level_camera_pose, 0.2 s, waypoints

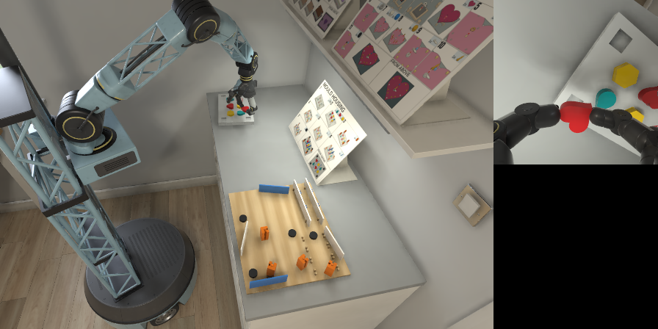R 0 879 1261, -2 100 3, -58 -4 81, 33, tips 0 -30 158, 30 110 168, 0 26 160, -30 110 169. Camera 966, 1 71 70, 100 -1 0
R500720565498600503442496581033t500500500i500500500m500500500r500500500

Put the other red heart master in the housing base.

R497721582497600504432496573018t500502499i500499500m500497499
